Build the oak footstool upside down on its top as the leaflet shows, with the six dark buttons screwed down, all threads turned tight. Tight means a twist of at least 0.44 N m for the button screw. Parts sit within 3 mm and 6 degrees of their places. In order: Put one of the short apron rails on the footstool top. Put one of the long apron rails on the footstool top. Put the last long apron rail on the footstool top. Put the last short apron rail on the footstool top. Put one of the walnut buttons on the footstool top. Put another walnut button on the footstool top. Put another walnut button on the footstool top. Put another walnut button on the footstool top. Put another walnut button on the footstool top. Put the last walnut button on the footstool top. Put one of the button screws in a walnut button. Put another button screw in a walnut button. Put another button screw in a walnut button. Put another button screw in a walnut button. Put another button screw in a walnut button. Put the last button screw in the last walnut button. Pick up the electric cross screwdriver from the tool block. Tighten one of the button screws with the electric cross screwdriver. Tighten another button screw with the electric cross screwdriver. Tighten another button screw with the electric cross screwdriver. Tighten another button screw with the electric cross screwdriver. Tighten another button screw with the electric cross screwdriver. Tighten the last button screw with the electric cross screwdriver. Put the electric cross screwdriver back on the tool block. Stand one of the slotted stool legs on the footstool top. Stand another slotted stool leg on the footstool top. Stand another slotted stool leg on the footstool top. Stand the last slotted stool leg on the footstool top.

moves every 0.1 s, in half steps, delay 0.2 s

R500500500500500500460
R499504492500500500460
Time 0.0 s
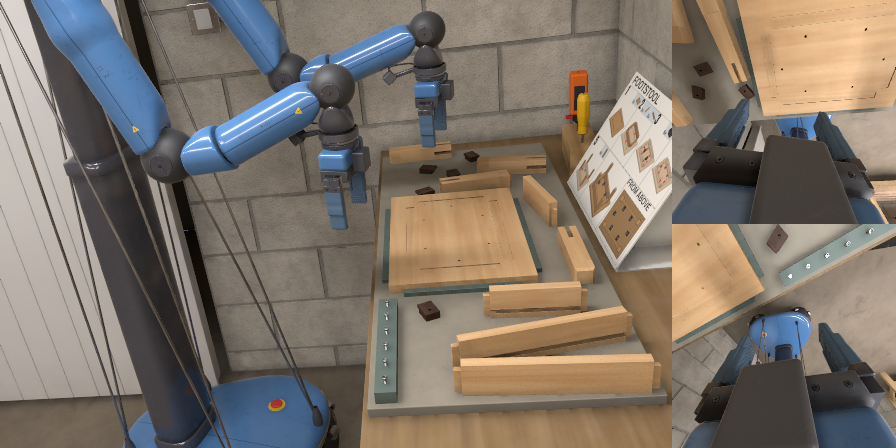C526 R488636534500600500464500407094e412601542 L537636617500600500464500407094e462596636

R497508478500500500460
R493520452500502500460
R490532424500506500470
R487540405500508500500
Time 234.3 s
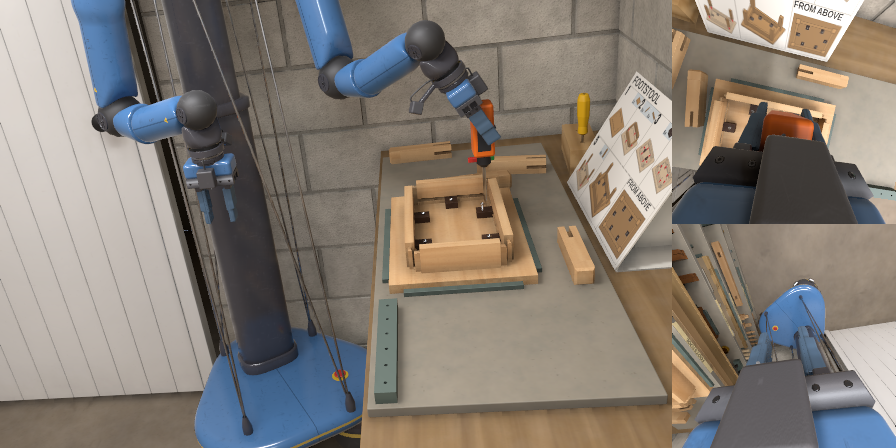C526 R422650574500600500400500508040e366604630 L563625588550587497494500400046e488604649

L504526554
L501528521
L499518504
hold
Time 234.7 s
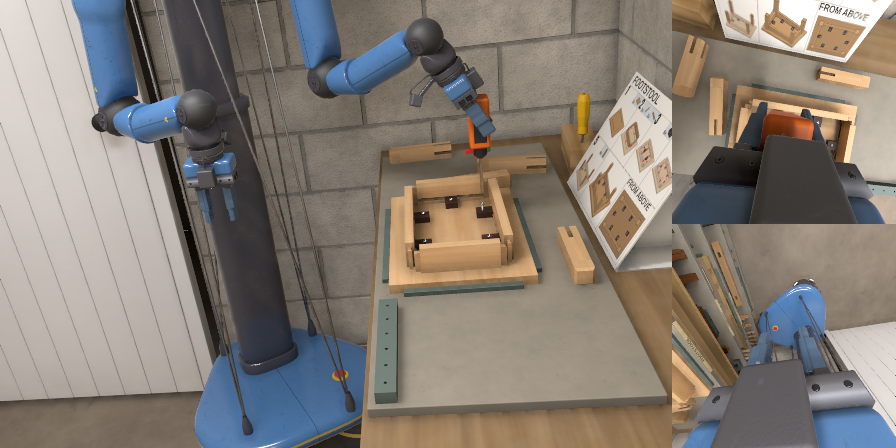C526 R422649575500600500400500508040e366604630 L564630601550587496491500400046e482605658

hold
L499498502500502500500
hold
hold
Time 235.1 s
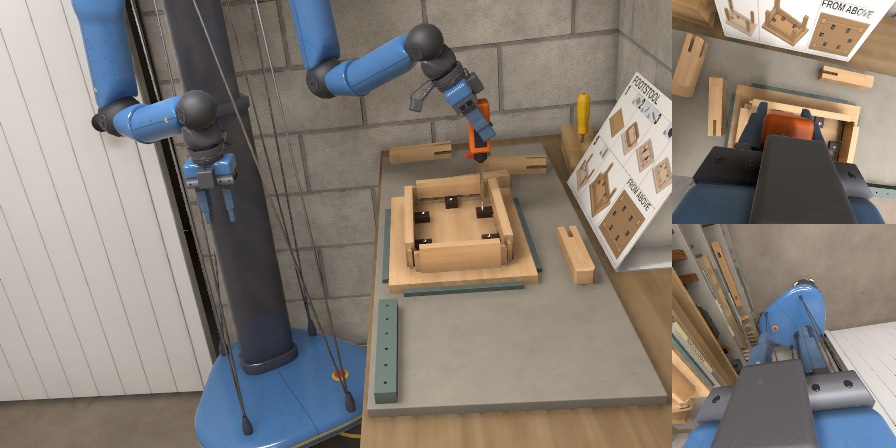C526 R422650574500600500400500508040e366604630 L564631601550586495491500400046e481605658

L498504499
L498512499
L498514499
L498510499500498500500
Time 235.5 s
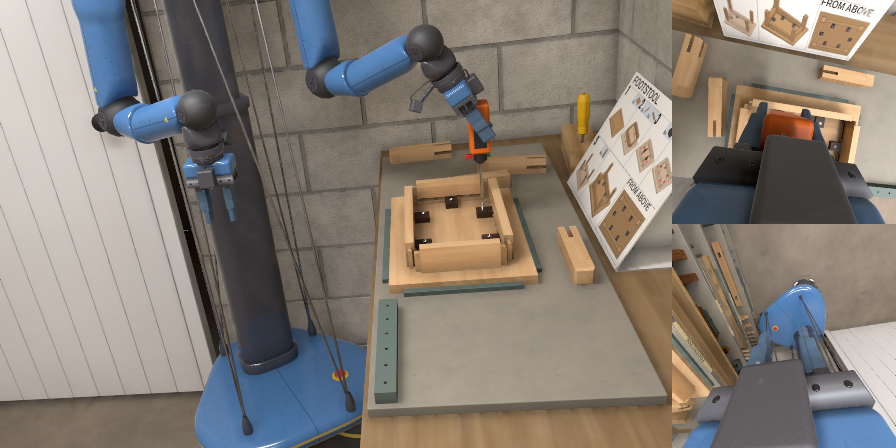C526 R422650574500600500400500508040e366604630 L564633601550587495491500400046e481605658

L499510502
L499510502
L499510502
L500512500
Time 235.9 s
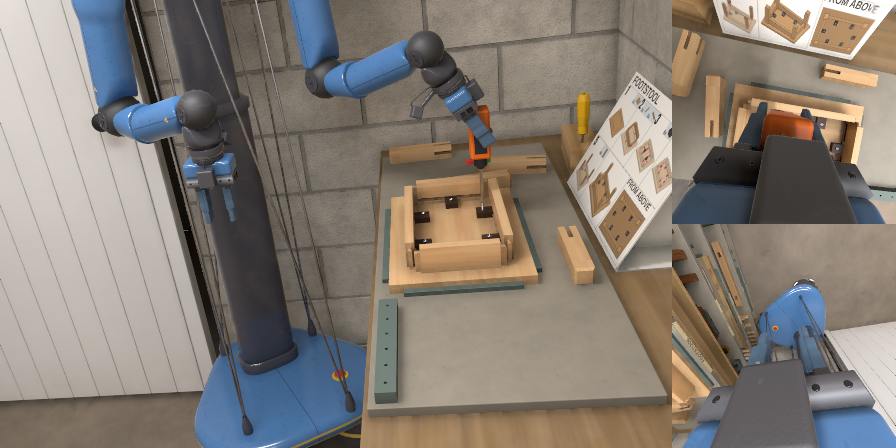C526 R422649574500600500400500508040e366603630 L564635601550586496491500400046e481605659

hold
L500514500
hold
hold
hold
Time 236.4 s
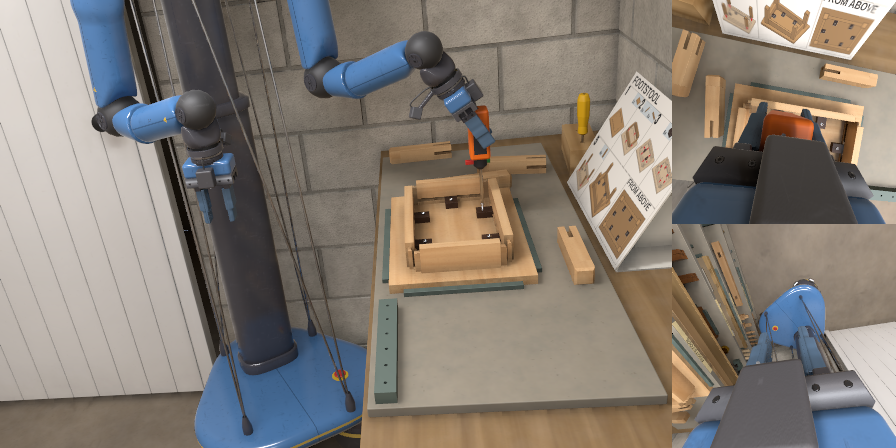C526 R421650575500600500400500508040e366603630 L563635601551586496491500400046e481605659

L502516501
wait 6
L502518501
hold
L502520501
hold
hold
L502522501
hold
L502524501
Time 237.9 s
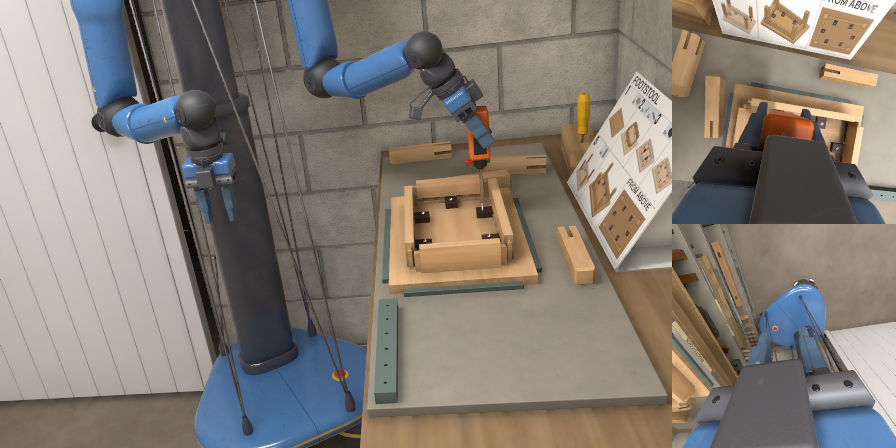C526 R421650575500600500400500508040e366604630 L563635601551586495491500400046e481605659

hold
hold
L501526498
hold
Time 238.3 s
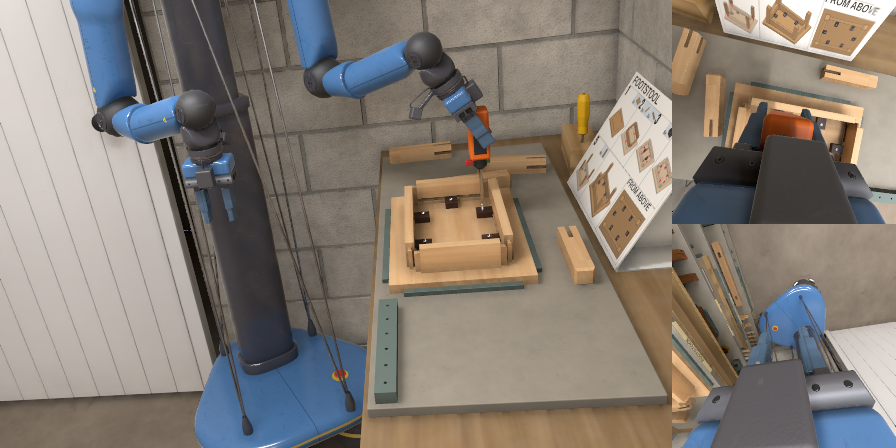C526 R421649575500600499400501508040e366604630 L563635601551586496493500400046e481605659

L501526498
hold
L501528498
hold
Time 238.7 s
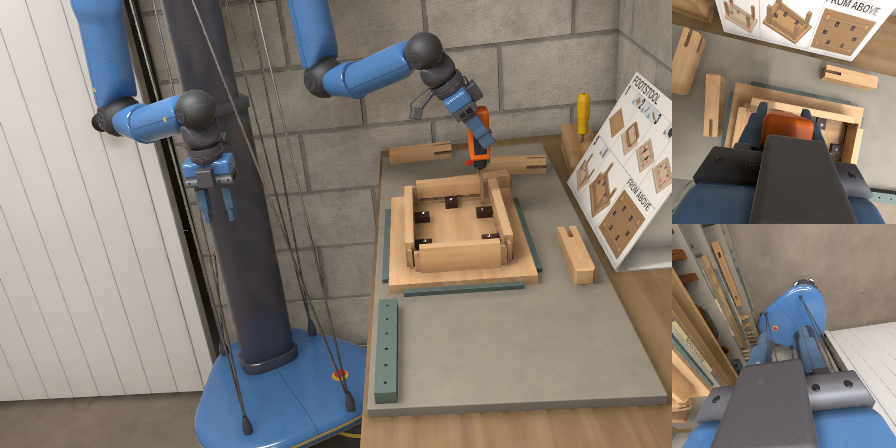C526 R421649575500600499400500508040e366604630 L563635601551586496493500400046e481605659

hold
L501528498
hold
L501528498
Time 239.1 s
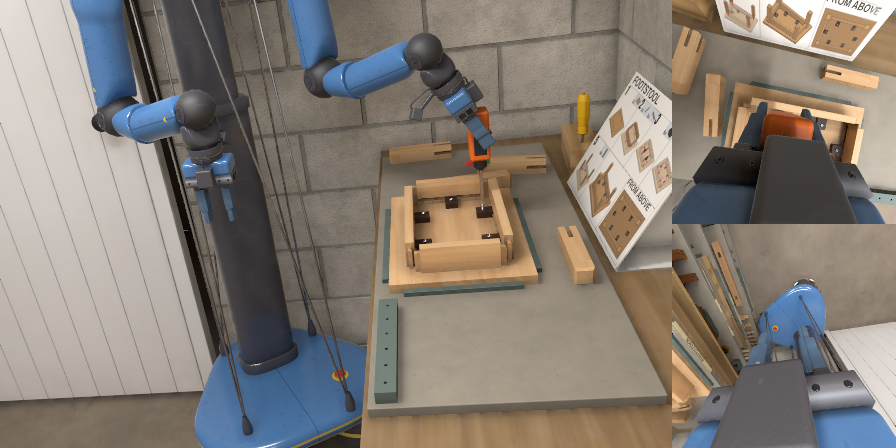C526 R421649575500600499400501508040e366604630 L563636601551586496493500400046e481605658

hold
L501528498
hold
L500528500
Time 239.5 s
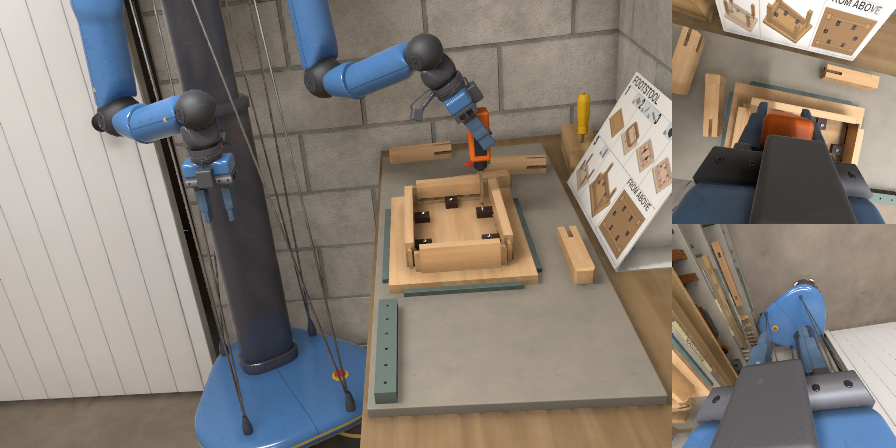C526 R421649575500600499400501508040e366604630 L564636601550586496493500400046e481605658

hold
L501528498
hold
hold
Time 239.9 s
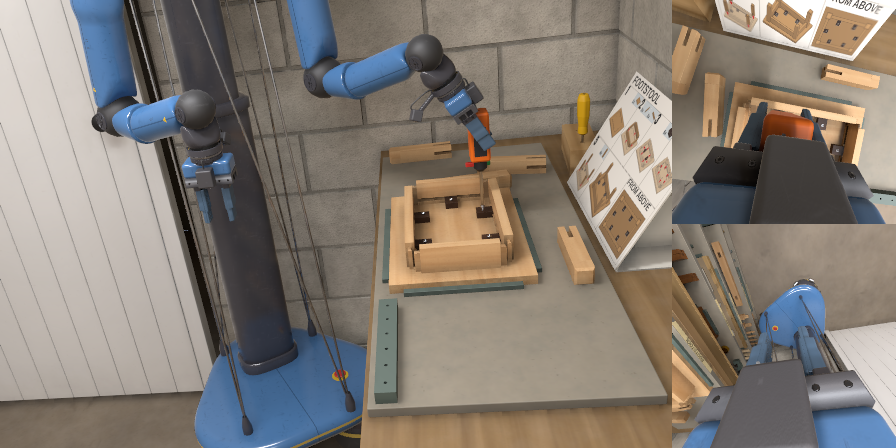C526 R421649575500600499400501508040e366604630 L563637601550586496493500400046e481605659

hold
hold
hold
hold
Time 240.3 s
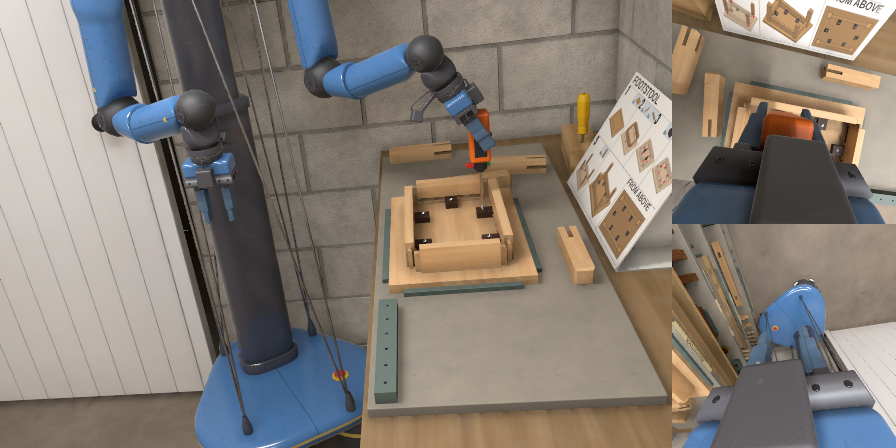C526 R421649575500600499400500508040e366604630 L564637601550586496493500400046e481605658

hold
hold
hold
hold
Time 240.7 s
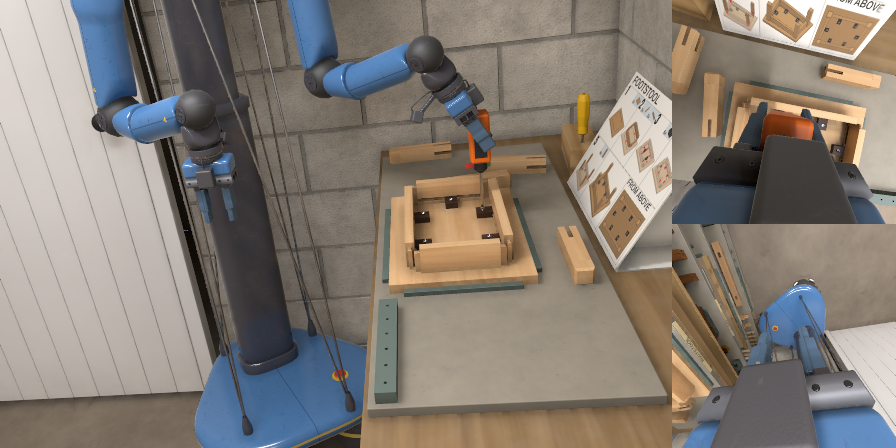C526 R421649575500600500400500508040e366604630 L564637601550586497493500400046e481605659

hold
hold
L500518500
hold
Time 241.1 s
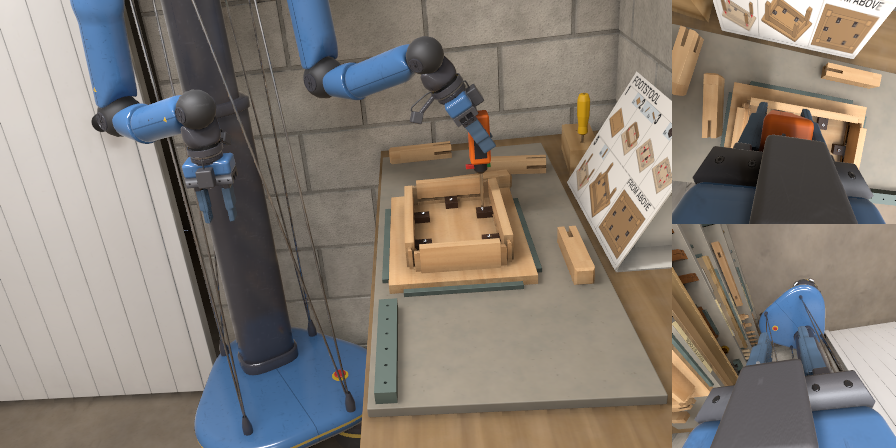C526 R421649575500600500400500508040e366604630 L563638601551586496492500400046e480605659

hold
hold
L500516500
hold
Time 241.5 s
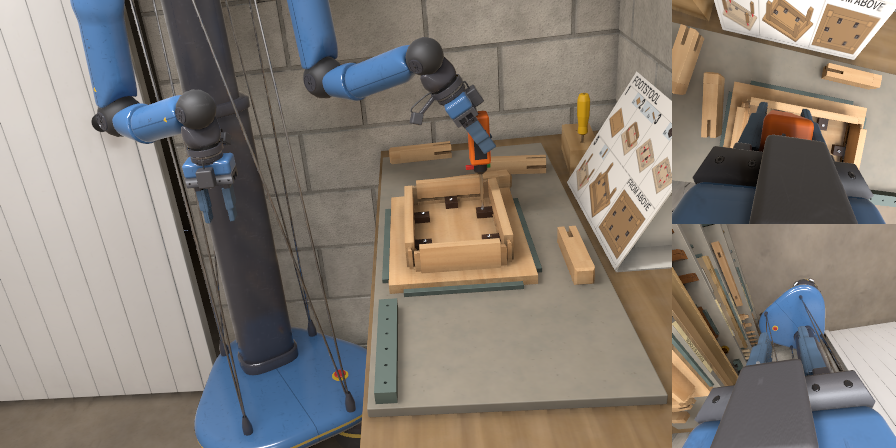C526 R421649574500600500400500508040e366604630 L563638601551586496493500400046e480605659

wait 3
L500508500
L500502500
L502500501500494503500
L500498503502486501500
L499492502500488500500
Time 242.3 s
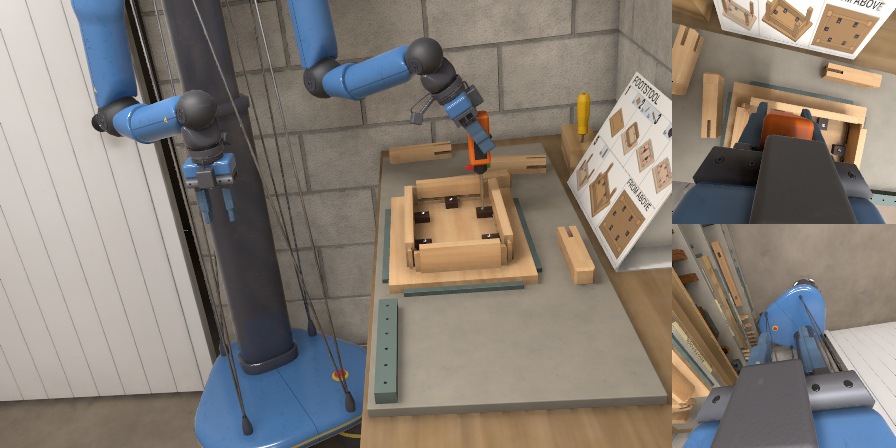C526 R422650574500600500400500508040e366604630 L564638601550586497493500400046e480606659

L499484502
hold
L499494502
hold
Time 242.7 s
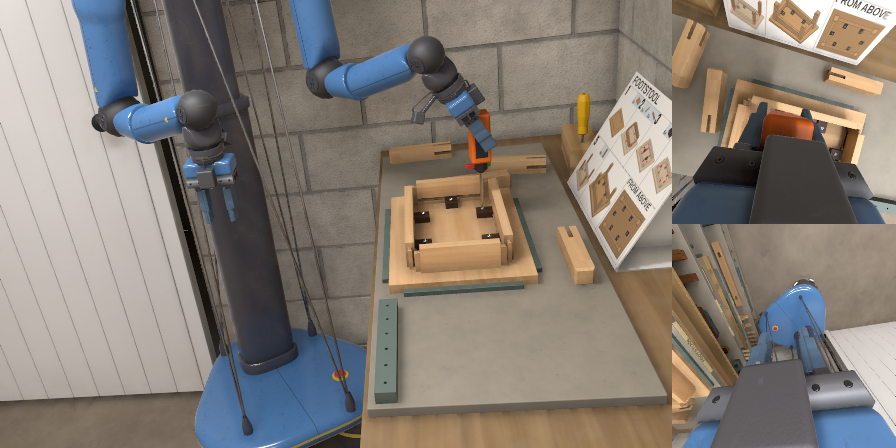C526 R422649574500600500400500508040e366604630 L564636601550587500500500400046e481605658

hold
L500482500
L502462504
L514438515
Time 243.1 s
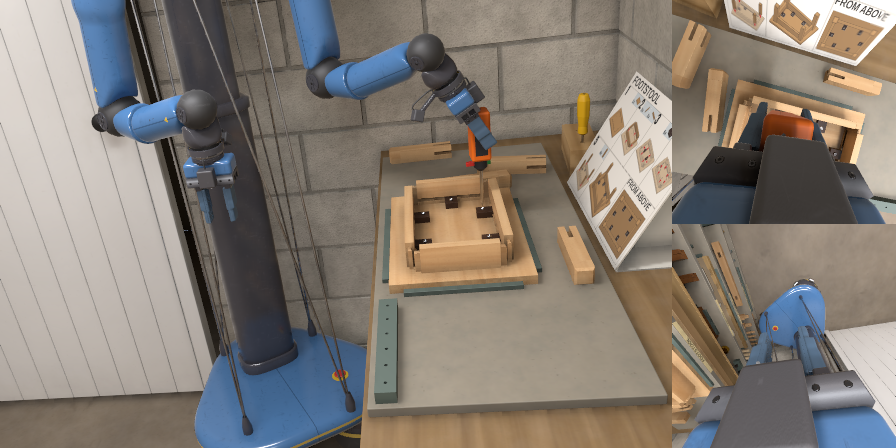C526 R422649574500600500400500508040e366604630 L564635601550587500500500400046e482605657

L530422533500502500500
L550428556
L566446575502504501500
L574466584
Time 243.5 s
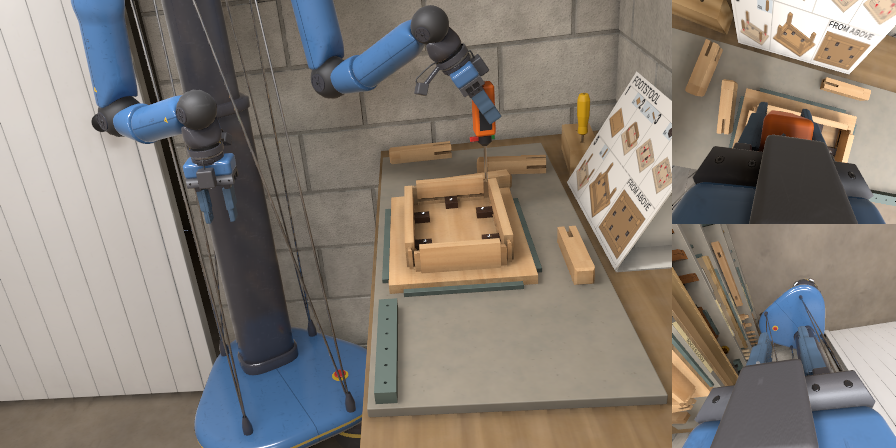C526 R422650574500600500400500508040e366604630 L570620609550587499499500400046e486605655

L577482586501504498500
L579492588501506498500
L579496588501506498500
L577498586500506500500
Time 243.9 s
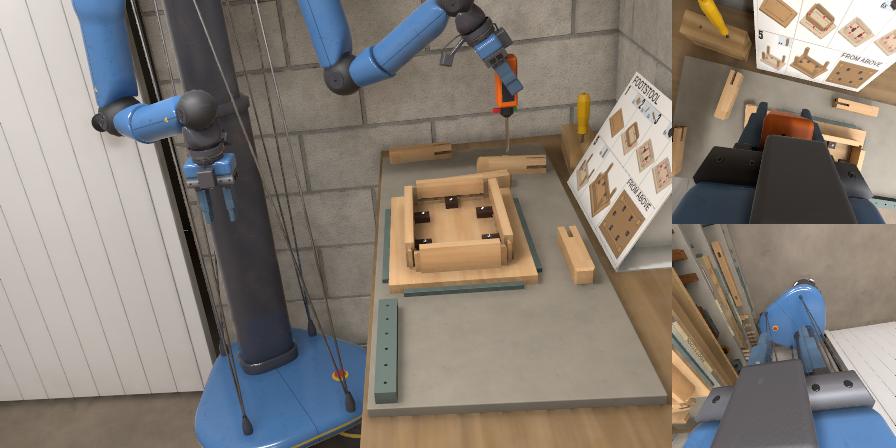C526 R422650574500600500400500508040e366604630 L588615628549587497494500400046e494604655

L577498586500506500500
L579498588501504498500
L580498586501504498500
L580498586500506500500
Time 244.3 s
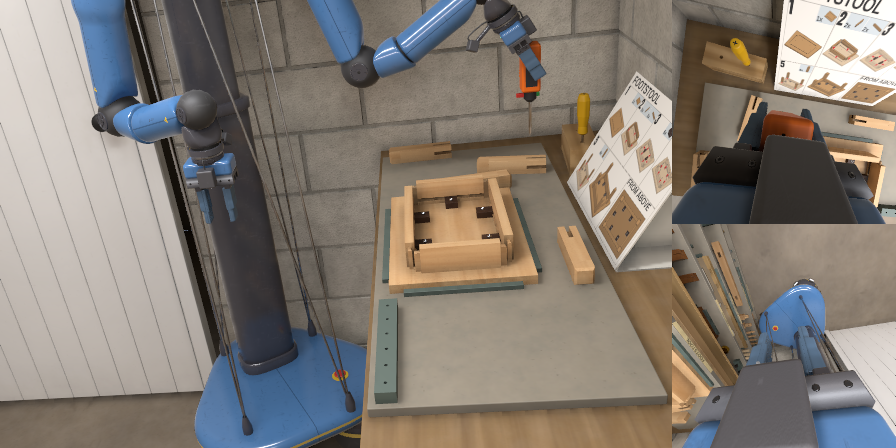C526 R422650574500600500400500508040e366604630 L605616647549587495490500400046e506601659

L577498586500506500500
L577500586501506498500
L579502585500504497500
L577510584498504499500
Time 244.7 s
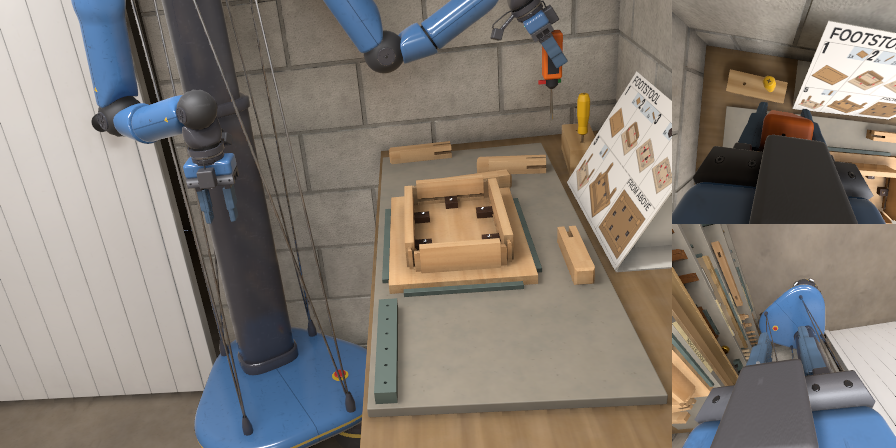C526 R422650574500600500400500508040e366604630 L623616667549587493485500401046e520595666

L574522581500504500500
L564542571
L550556556501502498500
L530552530
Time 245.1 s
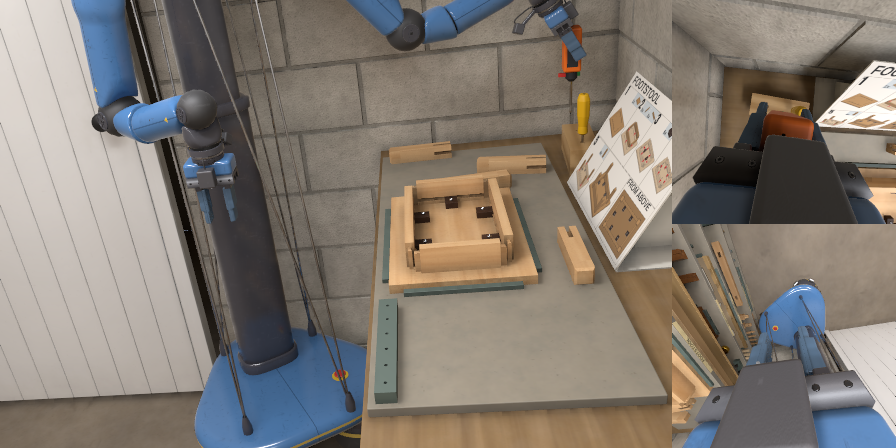C526 R422649574500600500400500508040e366604630 L639622685549587491483500402046e533585674

L510538510
L500520497
hold
hold
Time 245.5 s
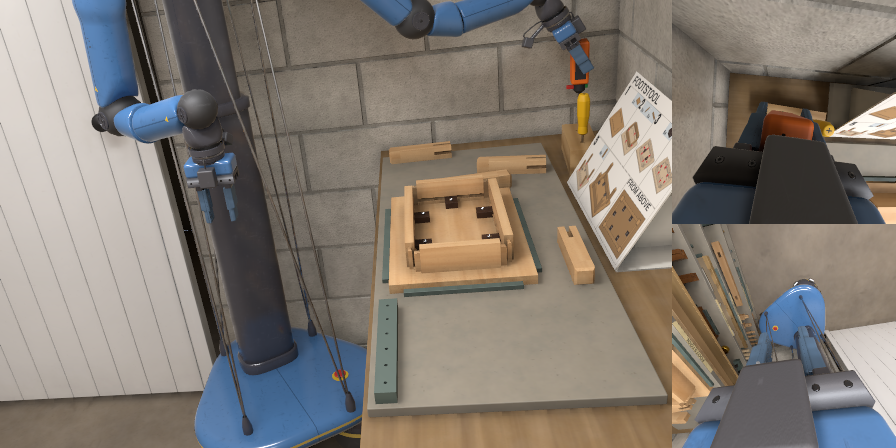C526 R422650574500600500400500508040e366604630 L644631690549586491482500402046e537582677

hold
hold
hold
L498506499
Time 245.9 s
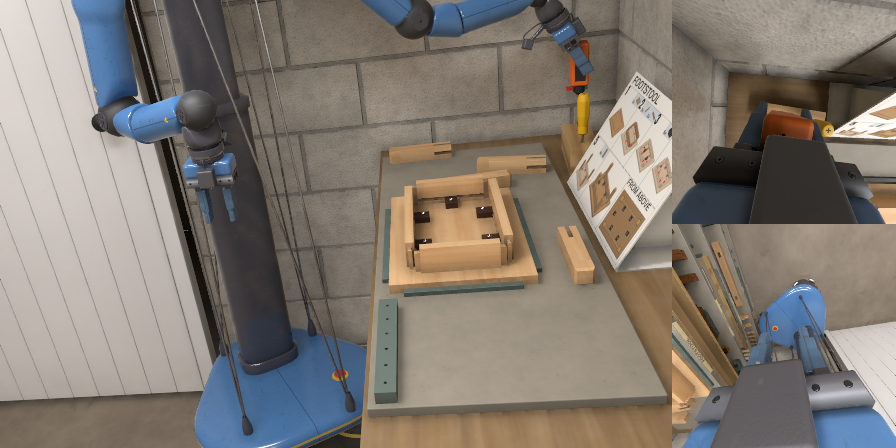C526 R422650574500600500400500508040e366604630 L644631689549586491482500402046e536582676

L498514499
L498520499499500502500
L498524499
L499536502
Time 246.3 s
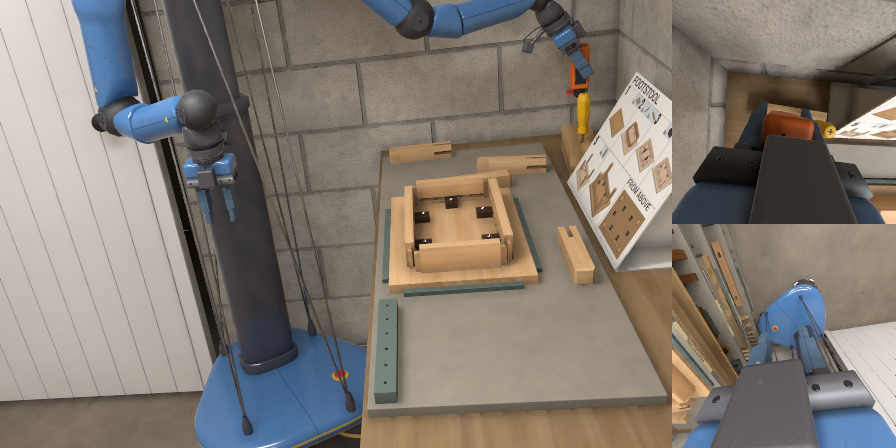C526 R422650574500600500400500508040e366604630 L644634689549587491482500402046e537582676

L499546502
L500546500
L498540499
L498530499
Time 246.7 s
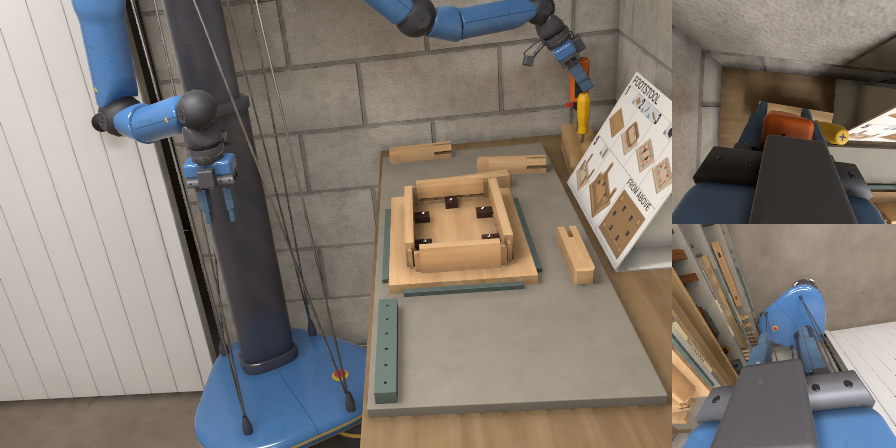C526 R422650574500600500400500508040e366604630 L644644689549587491482500402046e538580677

L498520499
L498510499
hold
hold
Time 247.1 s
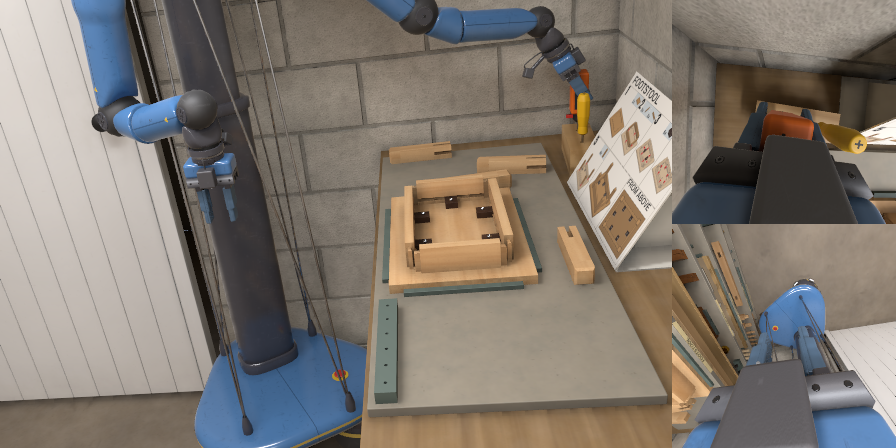C526 R422650574500600500400500508040e366604630 L644650689549587491482500402046e539579677

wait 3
L500494500
hold
hold
L498496499
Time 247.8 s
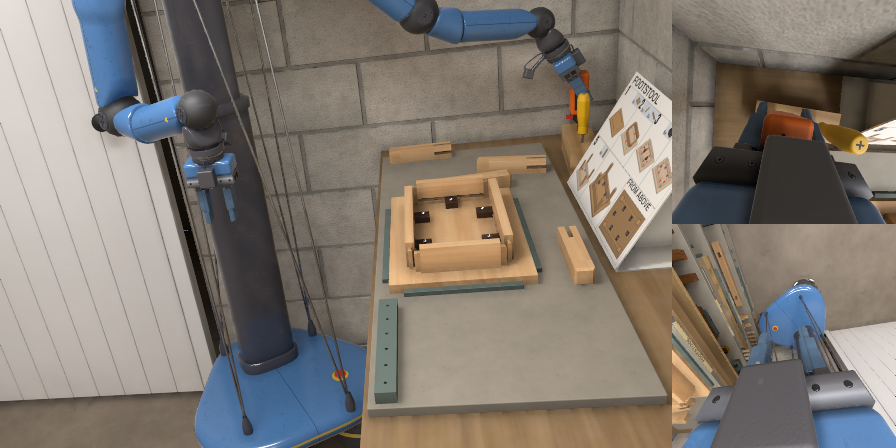C526 R422650574500600500400500508040e366604630 L644650689549587491482500402046e539579677

hold
L498498499498500499518
hold
hold
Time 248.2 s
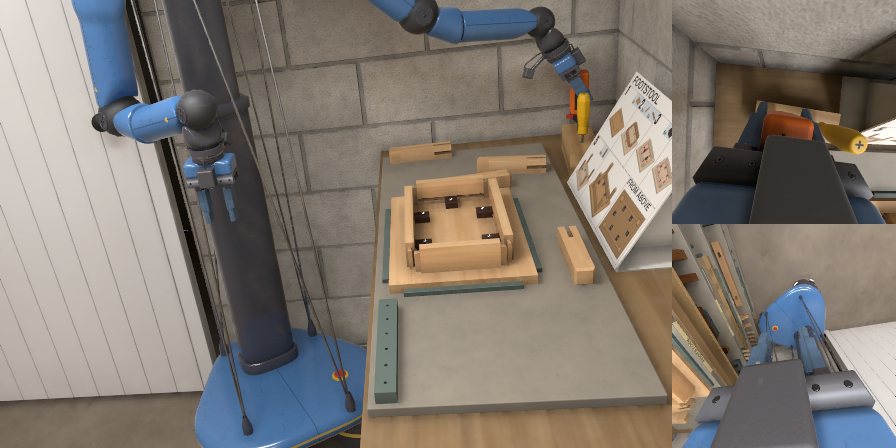C526 R422650574500600500400500508040e366604630 L644650689549587491482500402046e539579677

L500498500500500500500
hold
L498500499
hold
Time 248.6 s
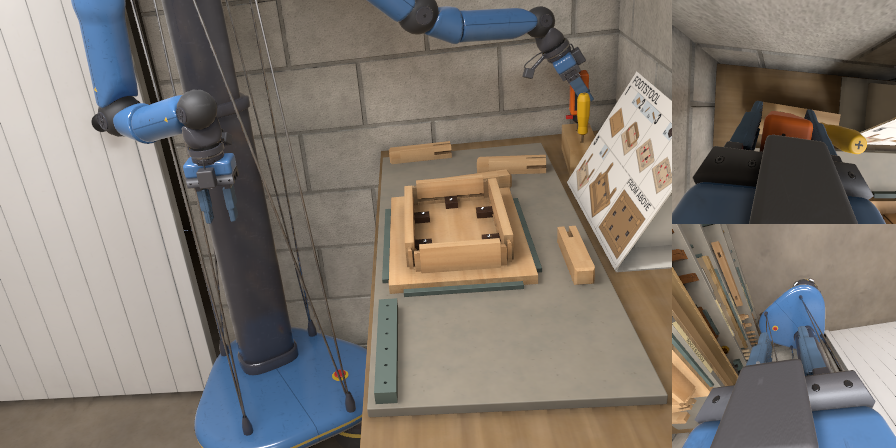C526 R422650574500600500400500508040e366604630 L644649689549587491482500402064e539579677

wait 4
L499500502
hold
hold
L500500500
hold
L500496500
L494482501
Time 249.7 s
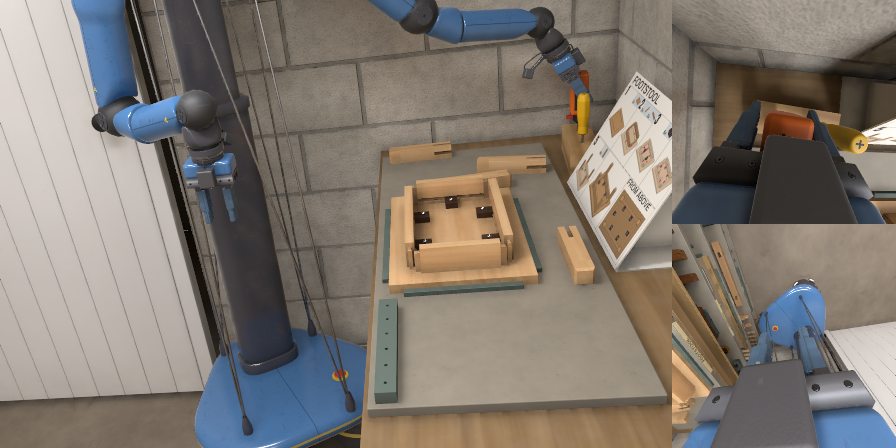C526 R422650574500600500400500508040e366604630 L643650689549587491482500402064e539579677

L483466502
L474444505
L468424506500500500490
L459412501500500497500
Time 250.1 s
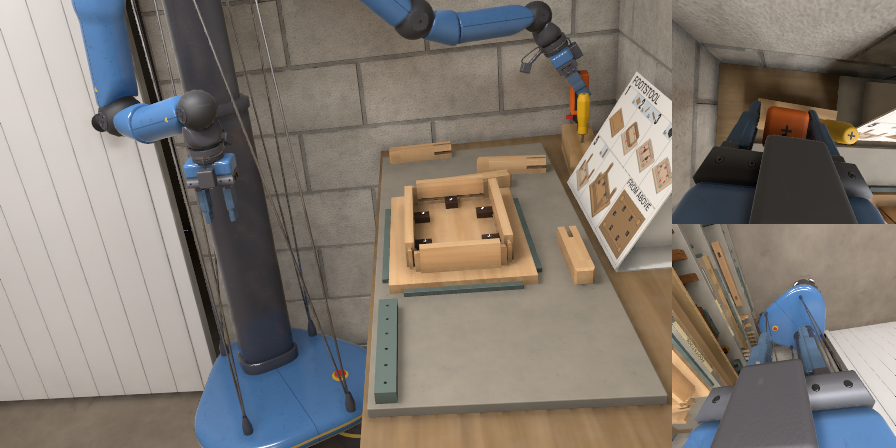C526 R422650574500600500400500508040e366604630 L640642690549587491482500402064e534584676

L449408494501500496500
L437420480501500488500
L425434463503498482500
L413454446502496494500
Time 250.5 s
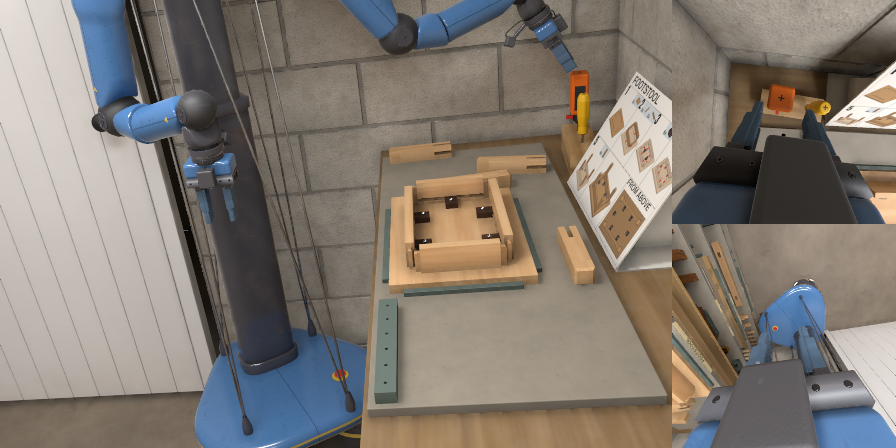C526 R422650574500600500400500508040e366604630 L629623688554584492482502402054e522592674

L401472435500494513500
L397488427498490526500
L396498421496488532500
L396506421495490534500
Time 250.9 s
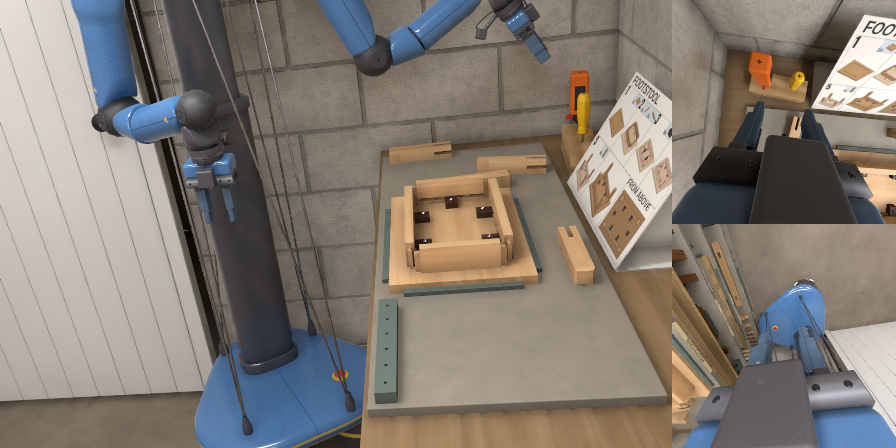C526 R422650574500600500400500508040e366604630 L608616675549587495487502401054e508600667

L396512421492492534500
L398526420489492534500
L401544422487494533500
L414570435490498533500
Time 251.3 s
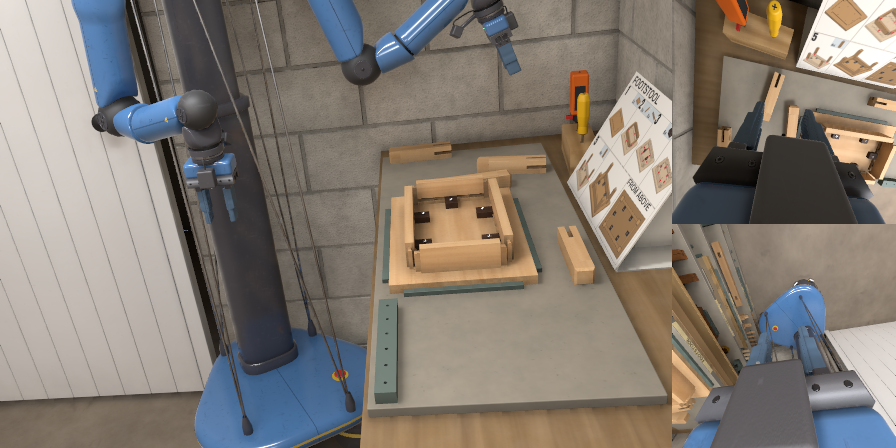C526 R422650574500600500400500508040e366604630 L585618657527596493495494400054e500602662

L432594448491500536500
L454610468495502539500
L472618487503502540500
L485618496504500538500
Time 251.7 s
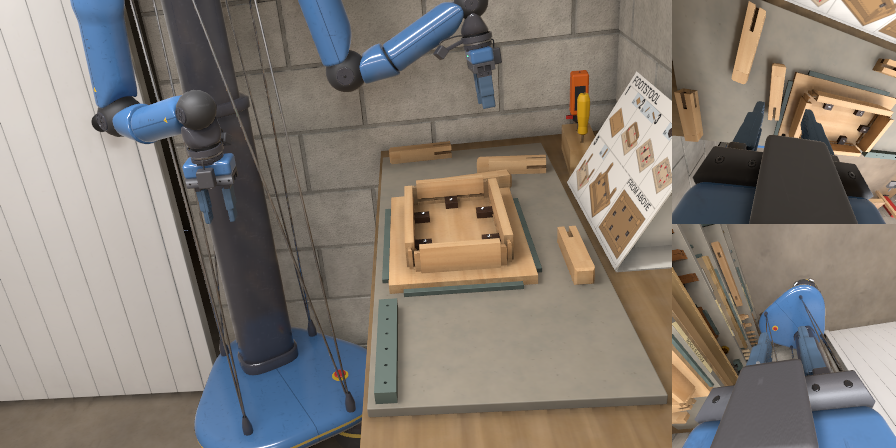C526 R421650574500600500400500508040e366604630 L570638646501599488498488401054e494604661

L490612500505500536500
L492584501505500526500
L493554500504500518500
L496526499
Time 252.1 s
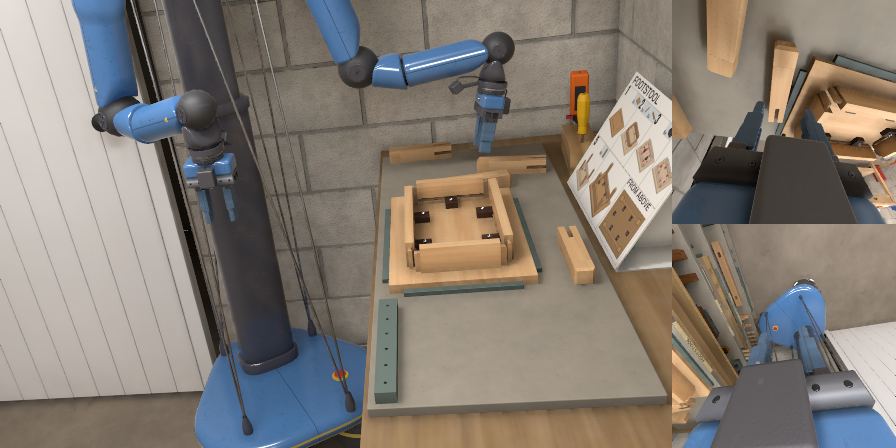C526 R422650574500600500400500508040e366604630 L567662645475596491501491400054e503602660

L499506502
hold
L500500500500500500500
L500500500
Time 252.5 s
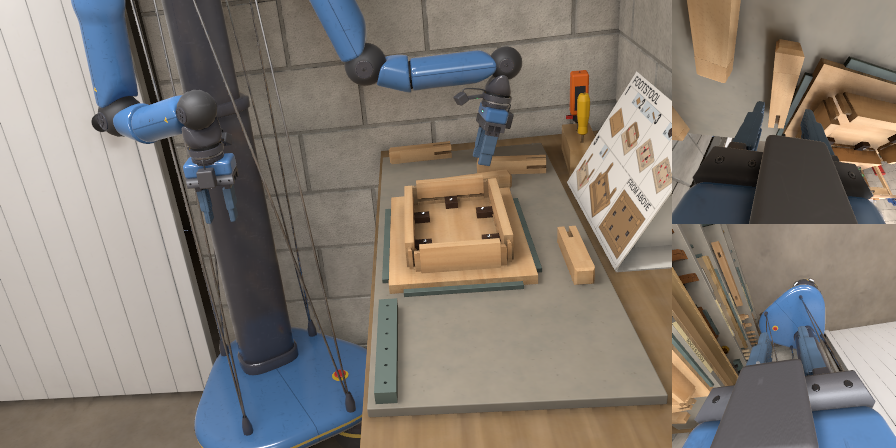C526 R422650574500600500400500508040e366604630 L567665646471595492501492400054e505601659

hold
hold
L497502500502500507500
L494506501502500517500
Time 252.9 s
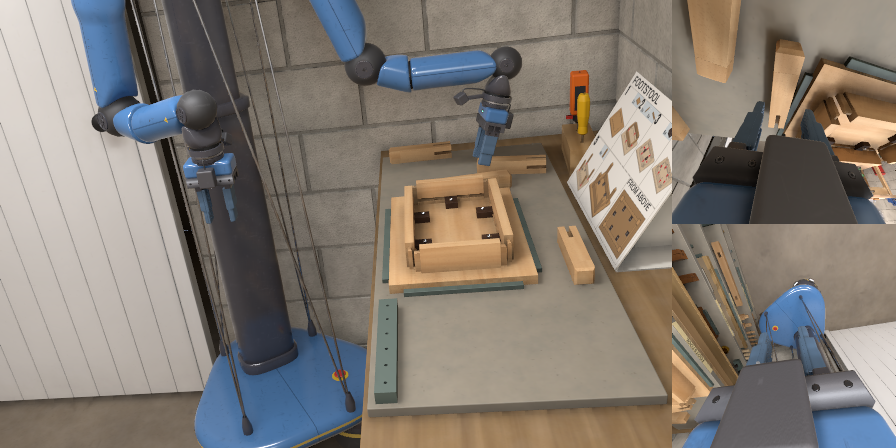C526 R422650574500600500400500508040e366604630 L567665645471595492501492400054e505601659

L492508501504500528500
L490510500507500538500
L490512500508500539500
L489516502507500533500
